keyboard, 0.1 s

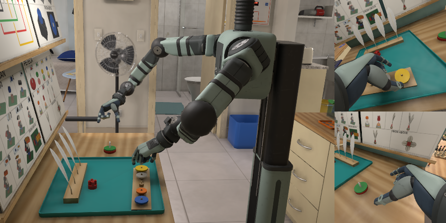R -245 460 1477, 15 71 -69, -98 1 -21, 52, tips 13 -5 105, 13 84 105, 5 37 62, -8 34 55. L -66 503 1140, -18 90 41, 92 0 40, 36, tips 13 -6 105, 13 -73 106, 5 -37 62, -8 -34 55. Base. Camera 1364, 1 27 96, 100 -4 0

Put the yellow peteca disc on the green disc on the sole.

L> a2 f8 w5 x9 thumb 0 -5 0 index 0 5 0 middle 0 0 -2 ring 0 0 -1
